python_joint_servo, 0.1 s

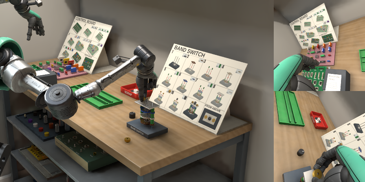R joints -38 61 81 82 93 -91 -46, 282 -674 973, -2 1 -100, 98 20 -1, 14, tips 15 33 124, 23 61 125, 6 63 125, -10 40 63, -21 39 57. L joints 121 13 -81 90 -105 96 -105, 506 -67 1127, 0 0 -100, -100 0 0, 96, tips 15 12 123, 21 -106 124, 4 -106 125, -13 -107 122, -28 -104 102. Torso joints 210. Base. Camera -1091 -1108 1525, 89 30 -34, 32 -95 1
right.servo_j([-0.668, 1.068, 1.420, 1.426, 1.626, -1.591, -0.801])
right.gripper.move(0.014)
right.move_thumb(0.015, 0.033, 0.124)
right.move_index(0.023, 0.061, 0.125)
right.move_middle(0.006, 0.063, 0.125)
right.move_ring(-0.010, 0.040, 0.063)
right.move_little(-0.021, 0.039, 0.057)
left.servo_j([2.114, 0.223, -1.410, 1.567, -1.835, 1.667, -1.831])
left.gripper.move(0.096)
left.move_thumb(0.015, 0.012, 0.123)
left.move_index(0.021, -0.106, 0.124)
left.move_middle(0.004, -0.106, 0.125)
left.move_ring(-0.013, -0.107, 0.122)
left.move_little(-0.028, -0.104, 0.102)
torso.move(0.210)
base.move(0.000, 0.000, 0.000)

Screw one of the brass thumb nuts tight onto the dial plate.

right.servo_j([-0.720, 0.943, 1.448, 1.699, 1.361, -1.430, -0.223])
right.gripper.move(0.000)
right.move_thumb(0.016, 0.045, 0.120)
right.move_index(0.022, 0.056, 0.123)
right.move_middle(0.006, 0.059, 0.123)
right.move_ring(-0.010, 0.040, 0.060)
right.move_little(-0.020, 0.039, 0.055)
left.servo_j([2.112, 0.222, -1.411, 1.565, -1.836, 1.665, -1.832])
